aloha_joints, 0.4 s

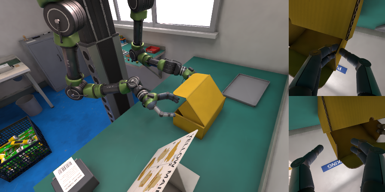R joints -36 -24 122 -68 -57 -20, 491 -66 128, 90 39 -19, -37 92 15, 70, tips 0 -44 146, 12 43 147, -12 43 146. L joints -9 -25 120 -57 -32 -29, 527 165 125, 91 -38 -14, 36 92 -15, 0, tips 0 13 144, 12 -2 146, -12 -4 145. Torso joints 585. Base. Camera 745 -477 602, -57 52 -63, 74 66 -12
[-0.162, -0.436, 2.103, -1.002, -0.557, -0.513, 0.00, 0.000, 0.013, 0.144, 0.012, -0.002, 0.146, -0.012, -0.004, 0.145, -0.627, -0.420, 2.134, -1.181, -1.002, -0.344, 0.55, 0.000, -0.044, 0.146, 0.012, 0.043, 0.147, -0.012, 0.043, 0.146, 0.585, 0.000, 0.000, 0.000]

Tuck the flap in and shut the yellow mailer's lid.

[-0.162, -0.436, 2.102, -1.000, -0.555, -0.515, 0.00, 0.000, 0.008, 0.142, 0.012, 0.007, 0.141, -0.012, 0.001, 0.143, -0.775, -0.324, 2.400, -1.064, -1.386, -1.168, 0.55, 0.000, -0.044, 0.146, 0.012, 0.043, 0.147, -0.012, 0.043, 0.146, 0.585, 0.000, 0.000, 0.000]
